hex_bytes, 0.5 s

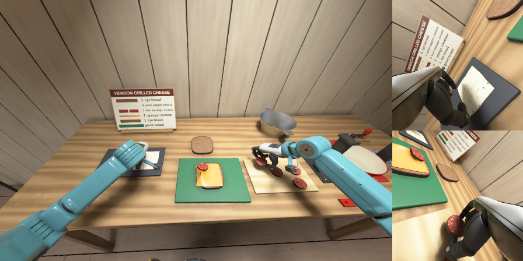R 300 506 360, -1 100 1, -53 -1 85, 28, tips 16 18 107, 16 77 108, 6 44 73. L -251 492 364, -33 94 5, 4 7 -100, 24, tips 16 -20 107, 16 -74 108, 6 -44 74. Base. Camera 553, 0 66 76, 100 0 0

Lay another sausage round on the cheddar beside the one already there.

7F28047E3800800800B7C800800800800800800800800800800800800800800800C06800800800800800800800800800800800800
